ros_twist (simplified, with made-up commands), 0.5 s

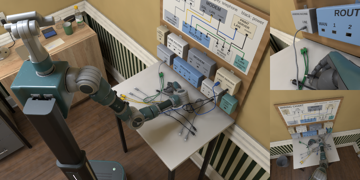R 408 -511 23, 31 62 -72, 91 -41 4, 0, tips 16 37 125, 16 58 126, 6 44 66, -10 40 58, -21 40 53. Base. Camera -626 -485 1248, 64 11 -76, 8 -99 -8

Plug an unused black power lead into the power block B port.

twist: {linear: {x: -0.032, y: -0.031, z: 0.162}, angular: {x: -0.01, y: 0.01, z: -0.24}}
gripper: {position: 0.000}
thumb: {thumb_x: 0.001, thumb_y: -0.004, thumb_z: 0.002}
index: {index_x: 0.000, index_y: 0.004, index_z: 0.002}
middle: {middle_x: 0.000, middle_y: 0.002, middle_z: -0.005}
ring: {ring_x: -0.002, ring_y: 0.001, ring_z: -0.001}
little: {little_x: -0.001, little_y: 0.002, little_z: -0.003}
cmd_vel: {linear: {x: 0.000, y: 0.000}, angular: {z: 0.000}}
